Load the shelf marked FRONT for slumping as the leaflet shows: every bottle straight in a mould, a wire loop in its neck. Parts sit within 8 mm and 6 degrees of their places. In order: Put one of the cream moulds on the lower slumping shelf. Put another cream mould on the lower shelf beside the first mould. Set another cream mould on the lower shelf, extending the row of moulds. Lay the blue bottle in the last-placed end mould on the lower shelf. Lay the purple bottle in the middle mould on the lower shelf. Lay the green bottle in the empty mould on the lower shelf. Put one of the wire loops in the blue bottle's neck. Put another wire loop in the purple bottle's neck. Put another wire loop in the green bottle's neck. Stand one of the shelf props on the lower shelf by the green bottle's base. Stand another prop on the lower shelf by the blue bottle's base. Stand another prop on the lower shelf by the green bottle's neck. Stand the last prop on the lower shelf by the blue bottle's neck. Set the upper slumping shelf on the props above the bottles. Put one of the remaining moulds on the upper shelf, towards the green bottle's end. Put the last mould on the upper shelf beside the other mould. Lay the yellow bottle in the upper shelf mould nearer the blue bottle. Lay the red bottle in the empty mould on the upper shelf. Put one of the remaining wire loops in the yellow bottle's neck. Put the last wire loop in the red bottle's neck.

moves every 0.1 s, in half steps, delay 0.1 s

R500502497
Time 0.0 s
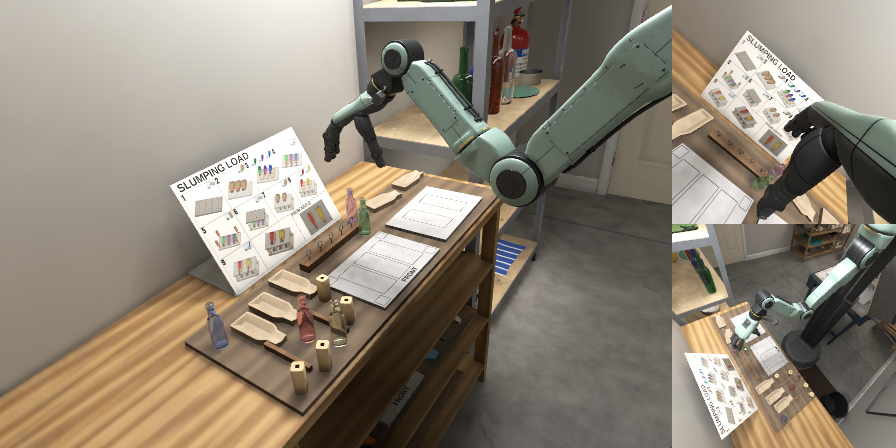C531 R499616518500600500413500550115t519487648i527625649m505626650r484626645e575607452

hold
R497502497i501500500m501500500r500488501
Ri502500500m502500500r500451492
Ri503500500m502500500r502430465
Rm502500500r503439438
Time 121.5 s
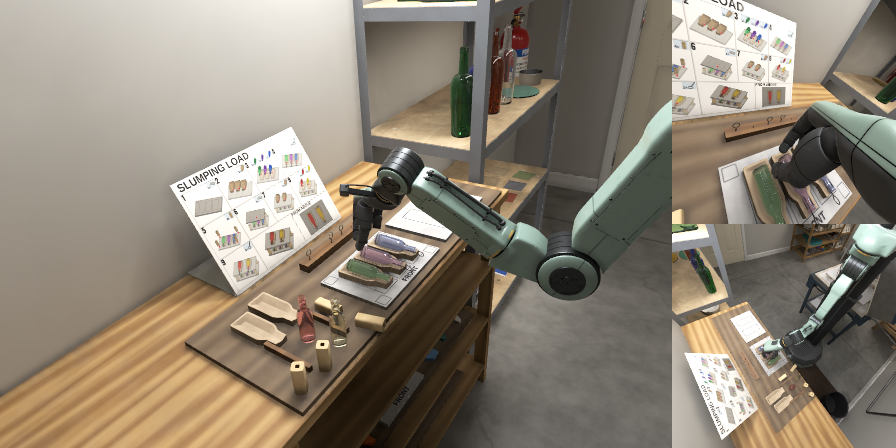C531 R496653486478598498486499599008t519537649i521576650m508552589r487548580e588638422

R433498517511456462500
R433500517515454464500
R433500517518454464500
R435502513520456466500
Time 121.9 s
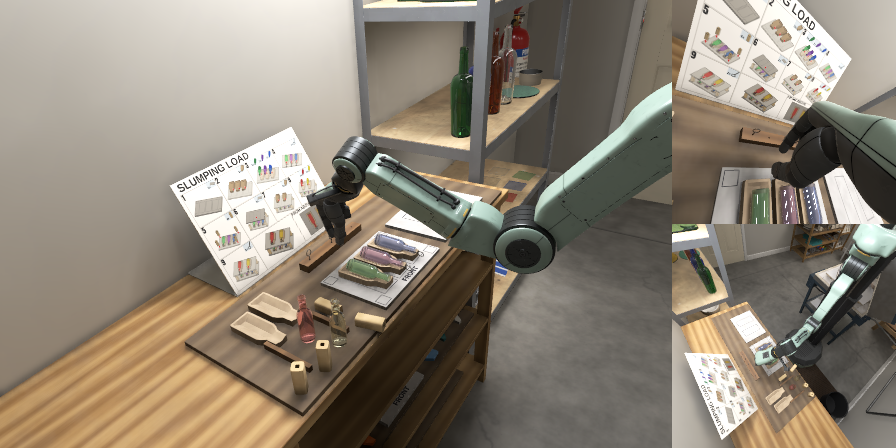C531 R483652491508600505452500588008t519537649i521576650m508552589r487548580e570627429

R436506511523456469500
R442508512525460474500
R452510508522466479500
R463514505517474486500
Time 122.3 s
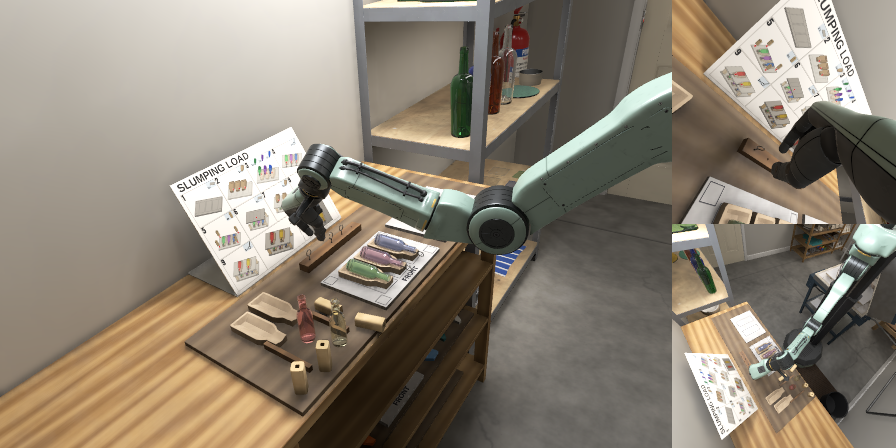C531 R470652495526593526427501569008t519537649i521576650m508552589r487548580e558617430

R474514502511482492500
R483514500509488495500
R490514498
R494512497503498500500
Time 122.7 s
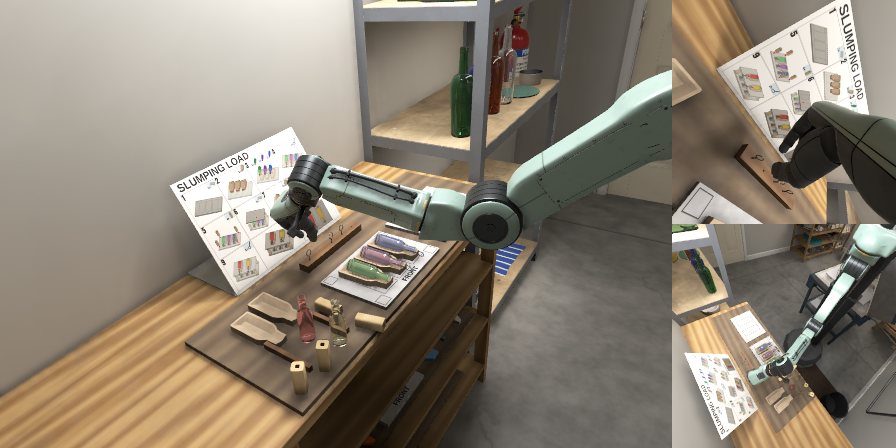C531 R465654496528588537419501559008t519537649i521576650m508552589r487548580e555614429

hold
R499504499
hold
hold
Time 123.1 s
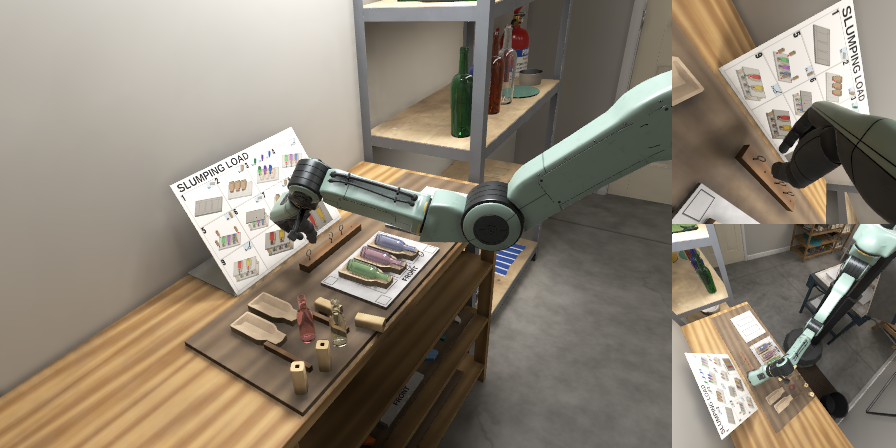C531 R465654496528588538419500559008t519537649i521576650m508552589r487548580e555614429

hold
R499516499t500501500i500498500
R499532499t500502499i500497499
R497540500t501506499i501494499m500500497r500501497
R497538500t500501500i500499500m499500500r500501500
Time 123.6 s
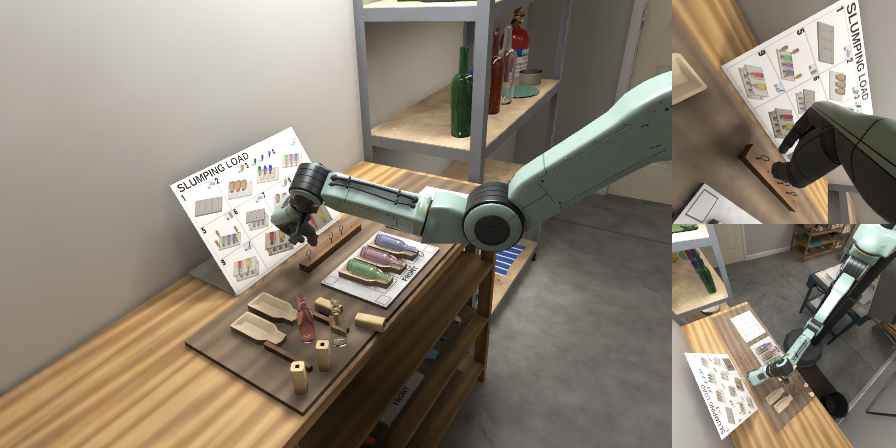C531 R465658496528588538419500559006t519538649i521574650m508552589r487548580e555615429

R499530499t500503499i500497499m500500499r500500499
R499524499t500498501i500503501m500500502r500499502
R499516499
R499512499r500500501
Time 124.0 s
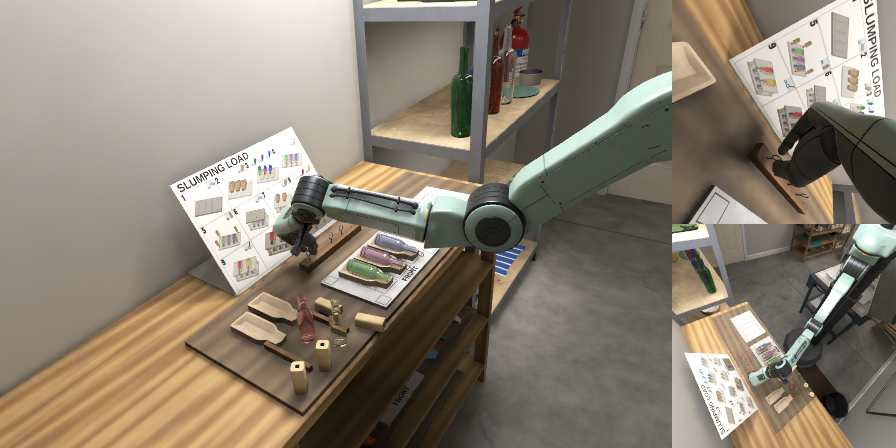C531 R465664496528588538419500559002t520541648i521571649m508552588r487549579e556615429

Rt500499500
hold
hold
Rt500504500i500496500
Rt500505500i500494500
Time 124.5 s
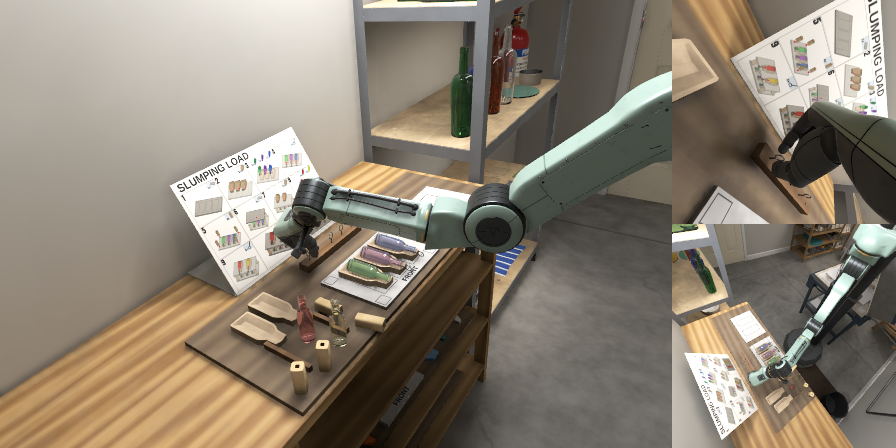C531 R466665496528588538419500559005t520539649i521574650m508552589r486548580e556615429

Ri500494500
Rt500504500i501494500
Rt500504500i501494500
Rt500504500i501494500
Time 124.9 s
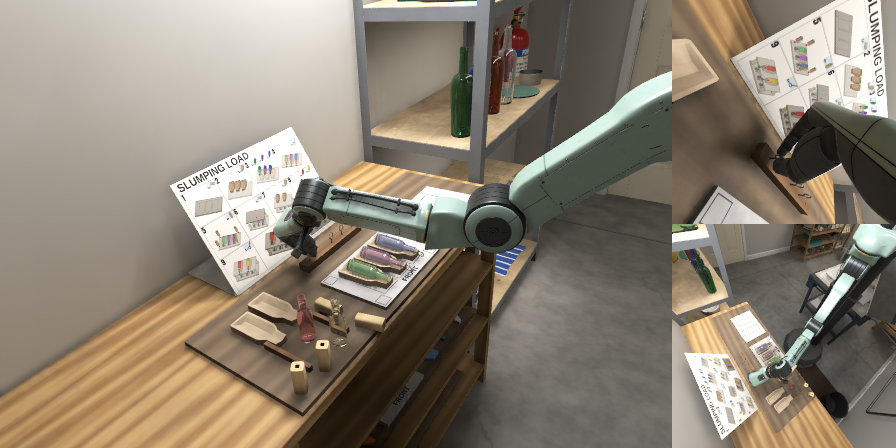C531 R466665496528588538419500559000t520544649i522567651m508552589r486548580e556615429

Rt499504500
Rt500504500
Rt500503499i500496499m500500499
Rt501504498i501493498m500500496r500500497
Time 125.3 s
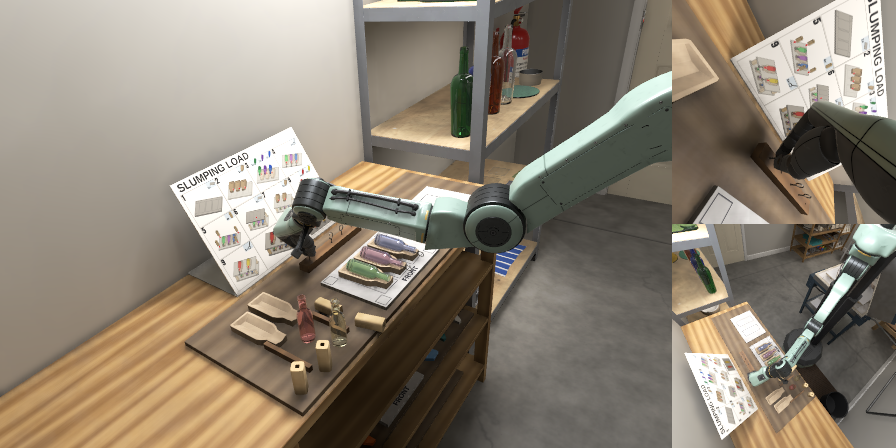C531 R466665496528588538419500559000t520548649i523563650m508552589r486548580e556615429

Rr500500496
Rt500505498m500500496
Rm500500496r500500497
Rm500500496r500500497
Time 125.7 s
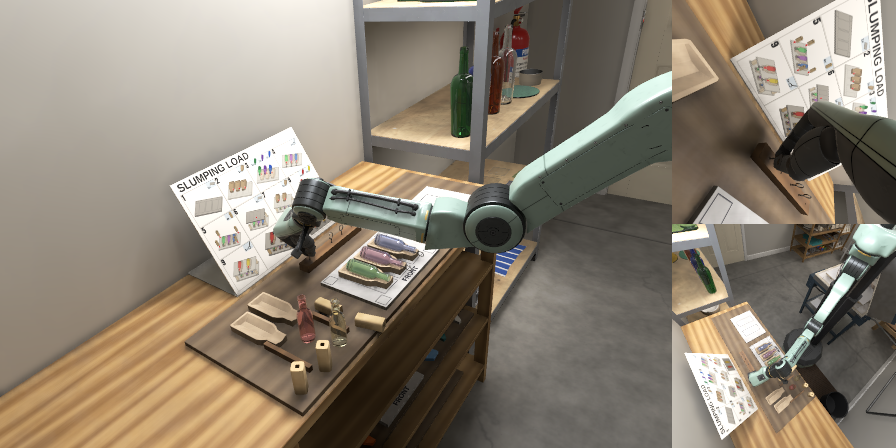C531 R466665496528588538419500559000t520548648i523560650m508552585r487548576e556615429

Rm500500496r500500497
Rm500500497r500501497
hold
hold
R499484499m500501499r500501498
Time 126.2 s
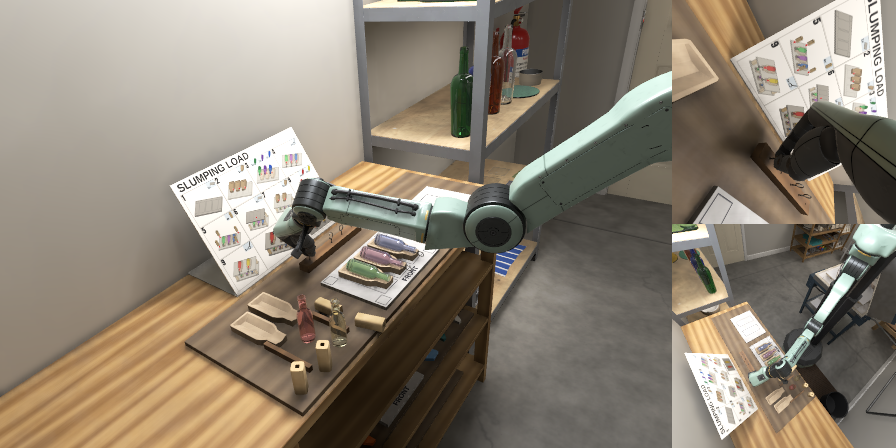C531 R466665496528588538419500559000t520548648i523560650m508552580r486549572e556615429

R500466497499502501500
R511454492493510507500
R526452486487520512500
R539464480480532519500
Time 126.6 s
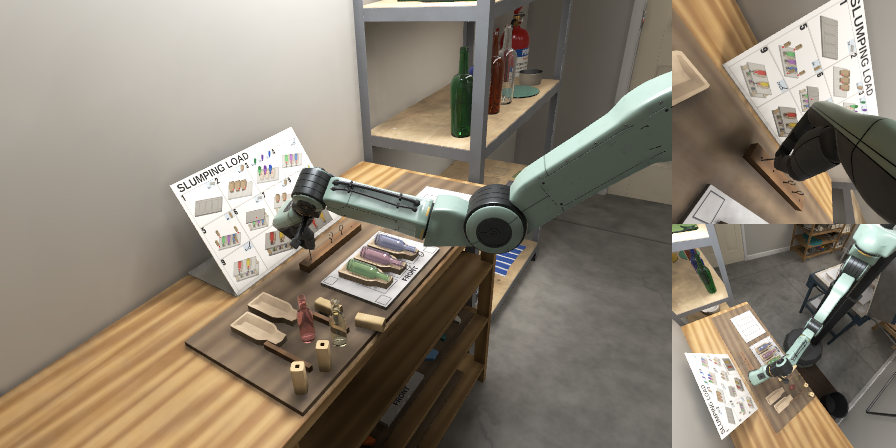C531 R467658496527590535421499561000t519548648i523560650m508553579r486550570e557616429

R549478473475542526500
R554490470474544531500
R556494469477544533500
R559496466480546534500
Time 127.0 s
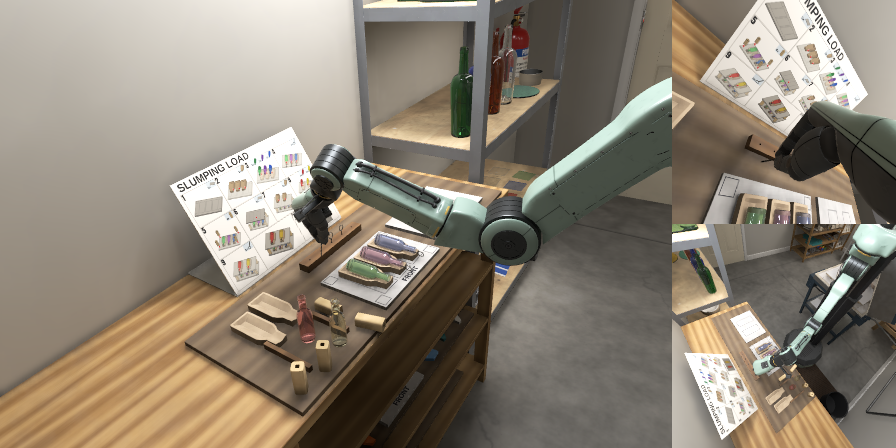C531 R477652490514598512441498581000t519548648i523560650m508553579r486550570e564623428

R559498466484546535500
R557500464487546538500
R559502463489546538500
R559502460494546539500
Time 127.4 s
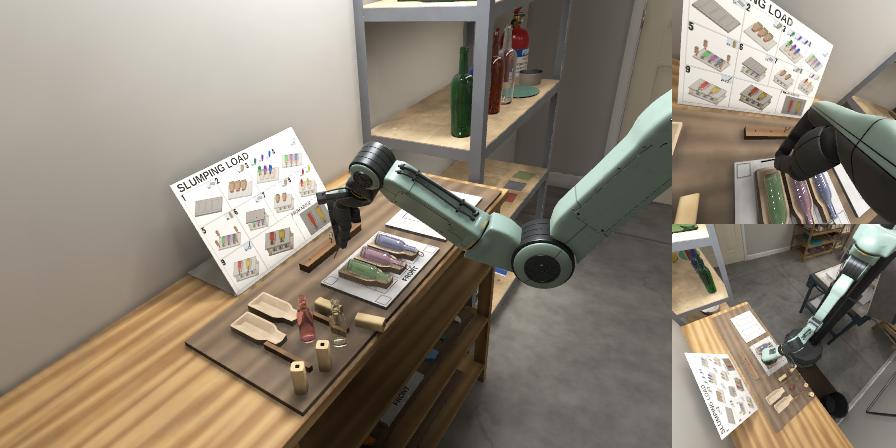C531 R489651482487599499473498596000t519548648i523560650m508553579r486550570e579634423

R559504460496546540500
R559508460501544538500
R555510459505544537500
R552514459508544537500
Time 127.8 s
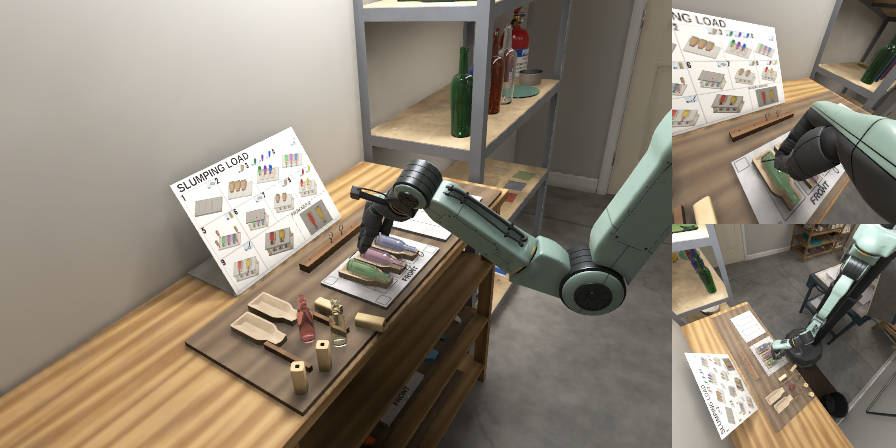C531 R502650474457590505508498600000t519548648i523560650m508553579r486550570e597643414

R550518460511542537500
R547522460512540533500
R543526461515540530500
R540534464516538529500t502505499
